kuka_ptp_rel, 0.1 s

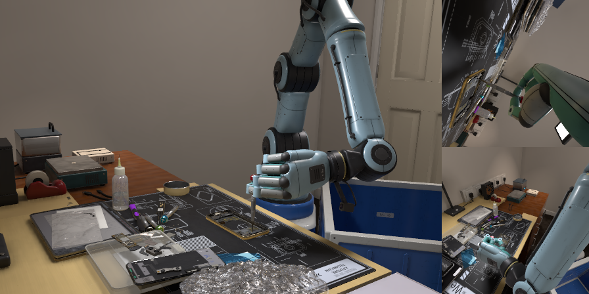R joints -115 13 18 118 95 -85 -114, 295 499 109, 96 -23 -16, 24 97 2, 0, tips 22 45 128, 22 66 130, 8 53 75, -12 51 66, -26 49 60. Camera 180 1314 361, 21 -96 -21, -98 -21 2

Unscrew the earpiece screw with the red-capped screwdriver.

PTP_REL {A1 0.01, A2 -1.69, A3 0.59, A4 2.15, A5 -3.65, A6 1.94, A7 1.06}
